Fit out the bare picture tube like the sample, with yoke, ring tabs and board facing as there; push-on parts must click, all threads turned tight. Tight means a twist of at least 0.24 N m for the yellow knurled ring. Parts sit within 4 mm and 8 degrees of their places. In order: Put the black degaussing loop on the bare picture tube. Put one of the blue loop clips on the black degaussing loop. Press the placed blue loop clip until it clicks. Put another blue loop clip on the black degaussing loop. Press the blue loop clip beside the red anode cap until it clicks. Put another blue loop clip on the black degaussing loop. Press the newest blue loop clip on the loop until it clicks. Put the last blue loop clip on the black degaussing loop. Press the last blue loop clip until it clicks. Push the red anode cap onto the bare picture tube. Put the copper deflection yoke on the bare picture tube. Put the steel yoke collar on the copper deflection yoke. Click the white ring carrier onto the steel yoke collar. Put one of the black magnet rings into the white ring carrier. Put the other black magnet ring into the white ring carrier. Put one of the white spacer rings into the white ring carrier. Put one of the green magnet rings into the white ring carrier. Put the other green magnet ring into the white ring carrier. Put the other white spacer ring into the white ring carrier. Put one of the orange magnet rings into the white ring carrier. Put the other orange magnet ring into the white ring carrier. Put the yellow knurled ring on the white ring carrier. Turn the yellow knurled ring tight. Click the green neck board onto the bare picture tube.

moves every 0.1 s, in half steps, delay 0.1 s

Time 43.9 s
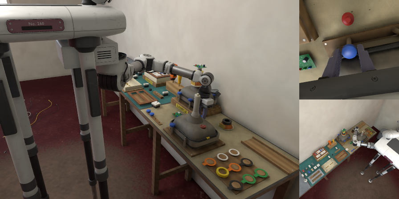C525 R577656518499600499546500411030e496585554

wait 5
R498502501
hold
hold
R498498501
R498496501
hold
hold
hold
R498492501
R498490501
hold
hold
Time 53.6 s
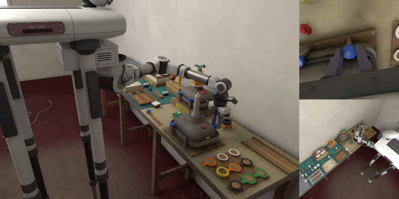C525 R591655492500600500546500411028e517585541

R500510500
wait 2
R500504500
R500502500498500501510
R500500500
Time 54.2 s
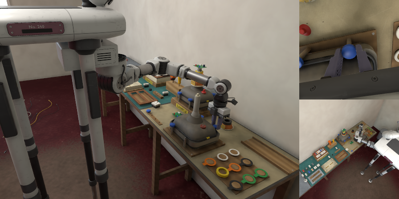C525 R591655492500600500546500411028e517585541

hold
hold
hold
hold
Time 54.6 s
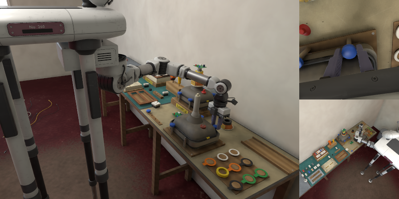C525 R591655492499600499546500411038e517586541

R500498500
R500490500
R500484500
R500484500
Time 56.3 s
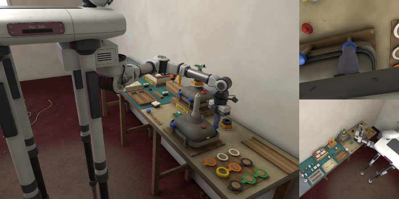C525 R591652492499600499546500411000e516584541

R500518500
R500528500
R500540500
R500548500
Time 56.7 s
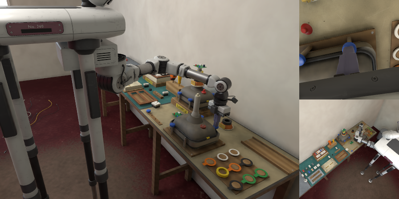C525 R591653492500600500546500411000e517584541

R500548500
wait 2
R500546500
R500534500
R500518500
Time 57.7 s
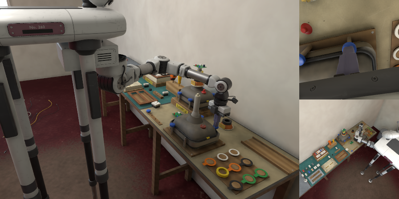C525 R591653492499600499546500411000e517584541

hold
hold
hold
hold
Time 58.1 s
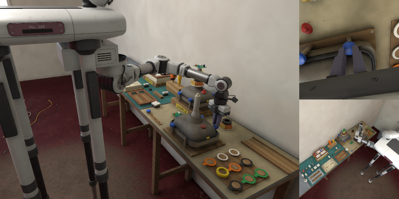C525 R591652492499600499546500411022e516584542

hold
R500502500
R500510500
R500520500
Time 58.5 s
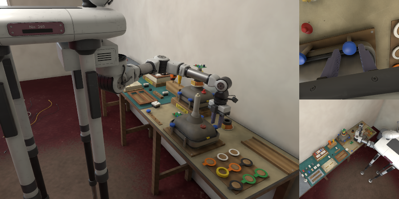C525 R591652492499600499546500411038e516584542

R500520500
R502512499
hold
hold
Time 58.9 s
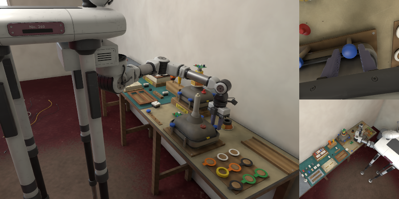C525 R591656492499600499546500411038e517585541

R500500500502500499479
hold
hold
hold
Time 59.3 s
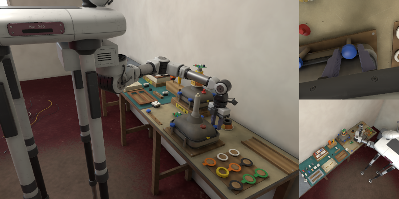C525 R591656492500600500546500411030e517585541

hold
hold
R500496500
R500494500
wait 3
R500496500500500500510
R500500500
hold
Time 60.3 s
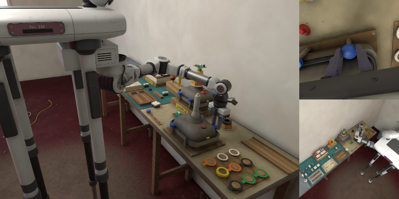C525 R591656492499600500546500411028e517585541

hold
hold
R498502501
hold
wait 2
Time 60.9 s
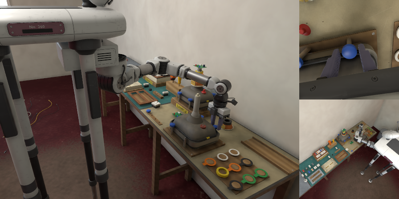C525 R591656492500600500546500411038e517585541

R500476500
R498448501
R495418508
R486402516500500500503
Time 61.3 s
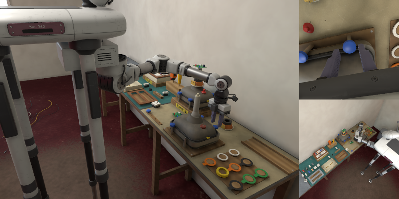C525 R590649492500600500546500411038e516582542

R471400536
R452414560e441464538
R436450579
R426486590
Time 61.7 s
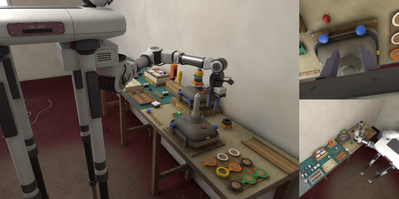C525 R583629501500600500546500411041e508573547

R422514594
R421530593
R417538588
R415538584
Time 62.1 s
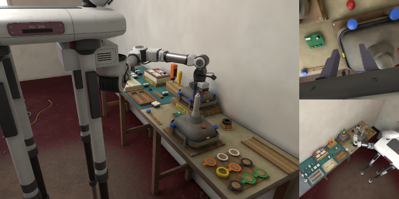C525 R566632521500600500547500411041e486574557

R411538580
R407538575
R404536570
R401536567
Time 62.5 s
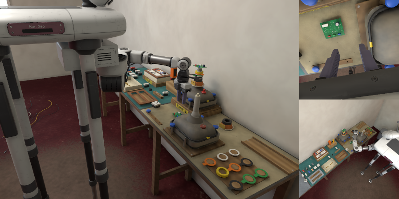C525 R546641537500600499546500411041e462578562

R396536561500500500500
R394538557
R392538554
R394536553
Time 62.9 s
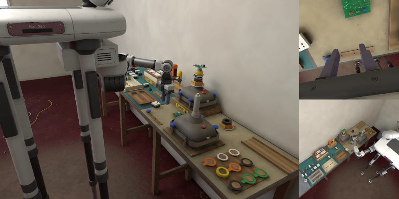C525 R523649550500600499546500411041e437581560

R399534550
R409532543502500499500
R438532528
R465532516e471522483
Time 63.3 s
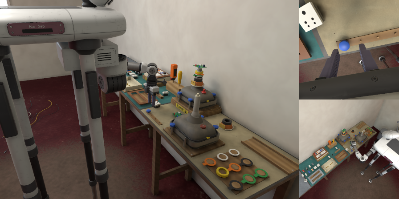C525 R502656560501600500546500411041e416583551

R486522508
hold
hold
hold
hold
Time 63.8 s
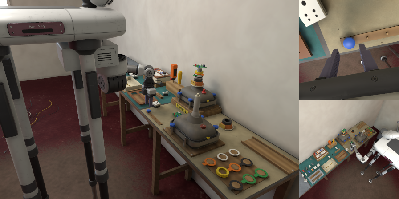C525 R500659561500600500546500411041e411586549

hold
R502514499
R502530499
R500538500
R500536500
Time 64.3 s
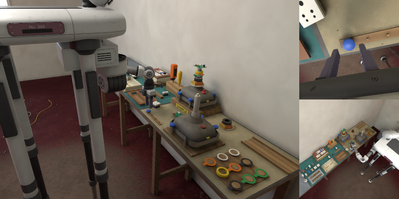C525 R500662561500600500546500411041e412587549

R500534500
R500526500
R500516500
hold
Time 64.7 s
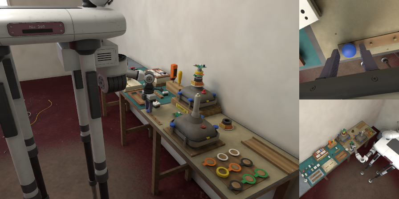C525 R500670561500600500546500411041e413591549

hold
R500500500500500500476
hold
hold
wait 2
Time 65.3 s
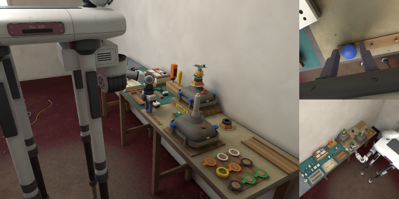C525 R500670561500600500546500411036e413591549

hold
hold
hold
R500478500
R503454493
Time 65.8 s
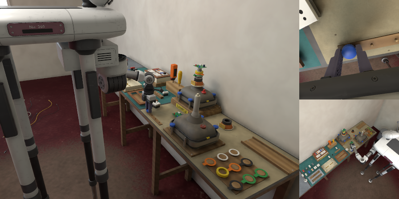C525 R500670561500600500546500411028e413591549

R515442470e508478505
R529442443
R539452418
R546464402
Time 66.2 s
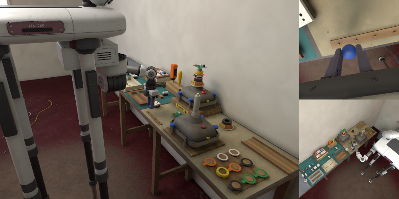C525 R503659555500600500546500411028e414586550

R550468397e567496530
R552470396498500501500e578500532
R552470396e587500531
R550470397e601494528
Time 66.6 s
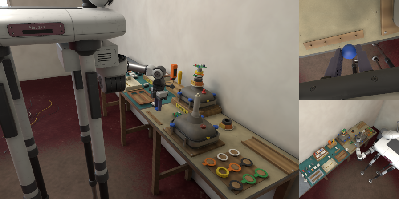C525 R515651531500600500546500411028e427584557

R550470397e611490524
R550470397e621494518
R552468396500500500500
R550470397
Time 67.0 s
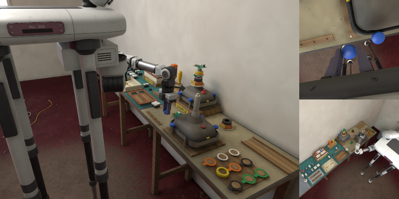C525 R527644509500600500546500411028e451583562

R550470397
R551470399
R553470398
R551476399e627494455
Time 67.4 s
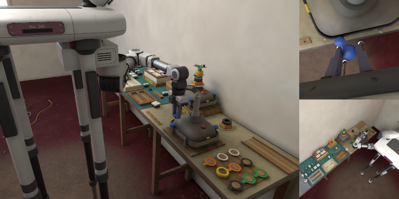C525 R538638487500600500546500411028e480579560

R543504413e606506455
R533536431
R518548461
R508544486
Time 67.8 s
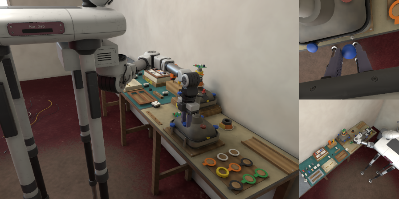C525 R547641470500600500546500411028e504579550

R502526499
hold
hold
hold
R500514500
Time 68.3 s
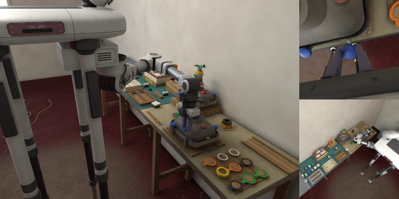C525 R547645469500600500546500411028e506582549

R501530497
R501536497
R502534499
R500528500
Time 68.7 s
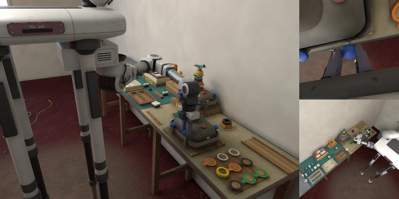C525 R547650469500600500546500411028e506584549

R500522500
R500518500
R500516500
R500510500
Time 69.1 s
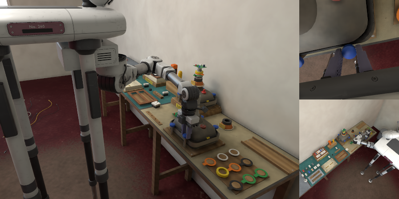C525 R547655469500600500546500411028e507587549

hold
hold
R500504500
R500500500500500500510
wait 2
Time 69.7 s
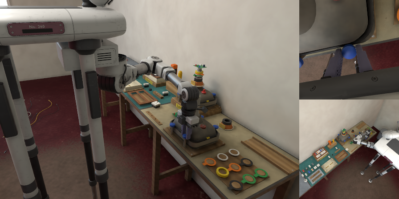C525 R547655469500600500546500411028e507587549

hold
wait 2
R500498500
R500490500
R500484500
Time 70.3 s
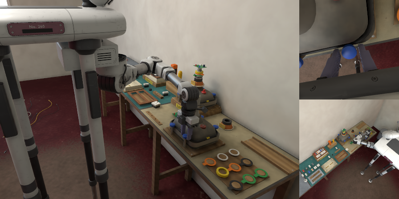C525 R547655469500600500546500411038e506587549

R500484500
R500490500
R500494500
hold
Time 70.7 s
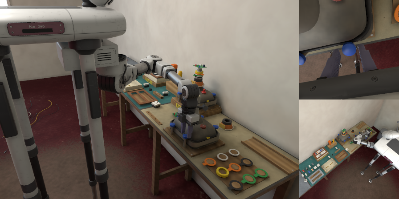C525 R547653469500600500546500411038e506585549

hold
R500500500500500500462
hold
hold
hold
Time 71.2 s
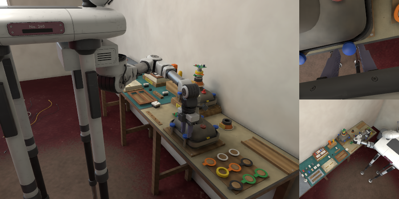C525 R547652469500600500546500411036e506585549

hold
hold
hold
hold
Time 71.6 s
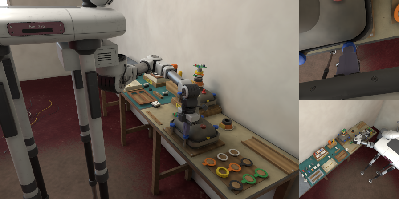C525 R547652469500600500546500411000e506585549

R500502500
R500504500
R500508500
R500518500e498518501
R500528500
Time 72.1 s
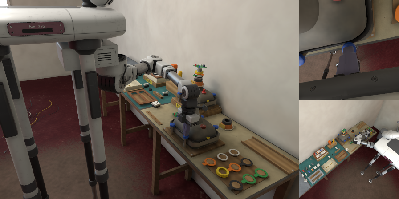C525 R547653469501600500546500411000e506585549

R500538500
R500548500499500503500
R500548500
R504504500500500500510
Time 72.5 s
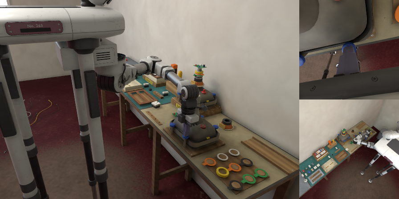C525 R547653469501600500546499411000e506587549

R504504500500500500505
hold
hold
hold
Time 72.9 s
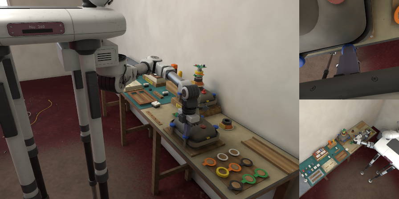C525 R548653469502600500546499411000e507586549

R496514500499500503500
R491518501500500504500
R491510501
R491498501500500504538
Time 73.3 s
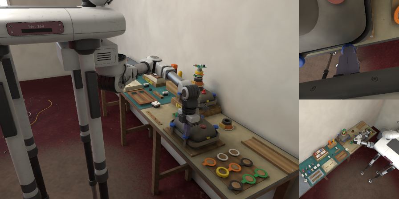C525 R548653469501600500546500411000e507586549

R491496501
hold
hold
hold
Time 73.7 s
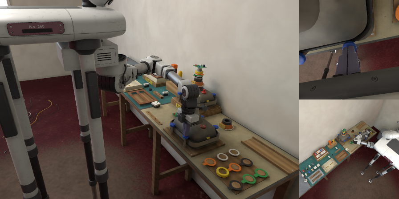C525 R547653469500600500546500411007e506586549

hold
hold
hold
R500502500
R500512500
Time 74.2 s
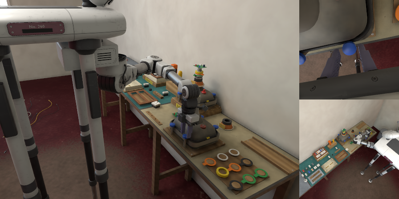C525 R547653469499600500546500411038e506586549

R500520500
R500518500
R500510500
R500504500
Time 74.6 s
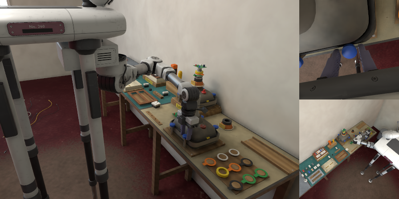C525 R547656469499600500546500411038e507587548

R500502500
R500502500500500500479
hold
R500500500
hold
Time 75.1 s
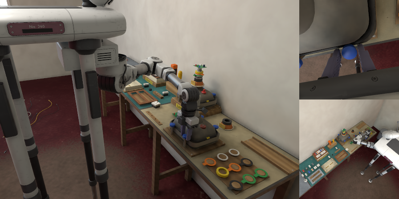C525 R547656469499600500546500411030e507587548

hold
hold
hold
hold
hold
R500498500
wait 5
R500496500
hold
hold
R500500500500500500510
R500502500
hold
hold
hold
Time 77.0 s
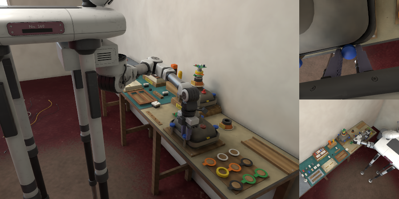C525 R547656469499600500546500411029e507587548

hold
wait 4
R500502500
hold
hold
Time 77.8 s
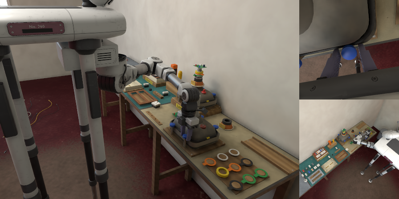C525 R547657469499600500546500411038e507588548

hold
R500478500
R501450502
R505422501e498466504
R516404504500500500492
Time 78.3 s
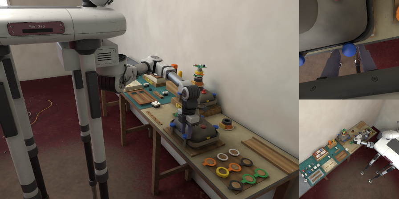C525 R547652469499600500546500411038e507585549

R541402510500496500500
R568412515500494500500
R593438518500492500500
R611468524500490500500
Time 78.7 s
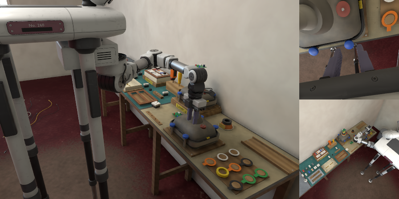C525 R555632471499600500548500413030e508576547

R617488534500488500500
R612498549500488500500
R594504574500488500500
R574504595501486497500
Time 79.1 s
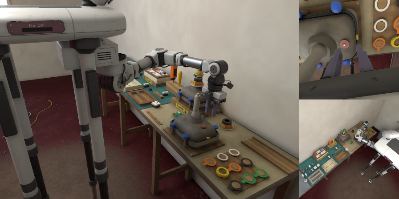C525 R579627478499600500555500417030e515573542

R545504613501486497500
R521506620502488499500
R508522621502490499500
R502542611502490499500
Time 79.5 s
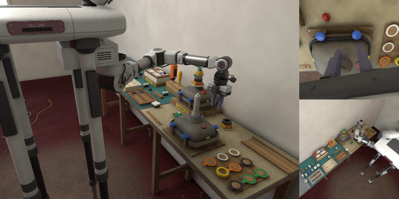C525 R589628501499600500563500422030e511574545

R500574589500492500500e465542523
R500598561500494500500e479556515
R499608533e490558506
R500600512e496550500
